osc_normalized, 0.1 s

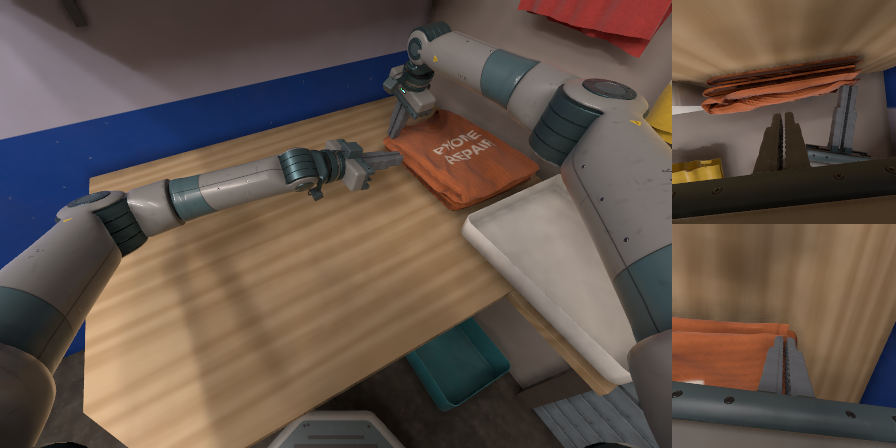R 866 -163 870, 26 11 -96, 84 46 28, 4. L 708 -144 902, 47 -84 -26, 87 49 1, 5. Base. Head 0 50. Camera 134 0 1346, 64 0 -77, 0 -100 0

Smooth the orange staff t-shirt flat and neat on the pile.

[-0.002, -0.001, -0.005, 0.000, 0.000, 0.000, 0.89, 0.000, 0.000, 0.000, 0.000, 0.000, 0.000, 0.88, 0.000, 0.000, 0.000, 0.000, 0.000]
